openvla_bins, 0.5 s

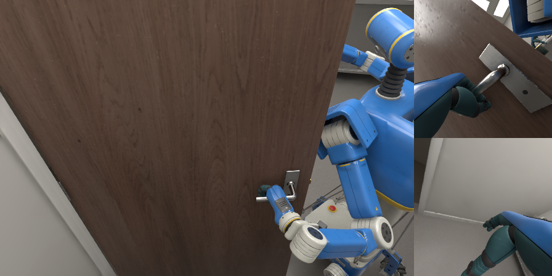R 464 -329 1526, 7 75 66, -57 -51 64, 96, tips 15 -12 123, 21 106 124, 4 106 125. L 187 183 935, -25 9 96, 34 94 0, 0, tips 10 -47 122, 19 -46 124, 4 -51 128. Base. Camera 1760, -7 -75 -66

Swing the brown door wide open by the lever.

128 128 128 128 128 128 255 128 128 128 128 128 128 128 128 128 121 67 202 119 136 129 0 126 137 131 130 121 131 127 124 130 128 128 128
